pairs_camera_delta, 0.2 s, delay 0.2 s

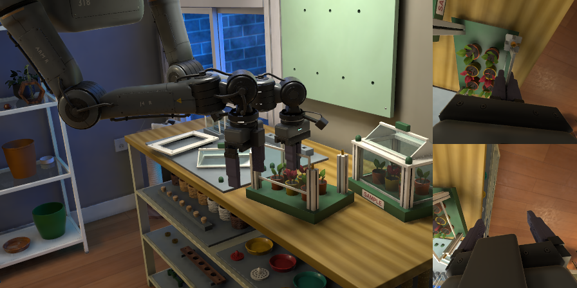R 72 71 1122, 7 94 32, -59 30 -75, 94. L 214 57 1328, 7 94 32, -75 27 -61, 7. Base. Camera 643, -7 -94 -32

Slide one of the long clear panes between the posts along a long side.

R: position x=+0 y=+0 z=+0 | L: position x=+2 y=+32 z=+11 rotation rx=+0.1 ry=+0.0 rz=-0.2 grip=-7 | base forward=+0 left=+0 turn_left=+0.0
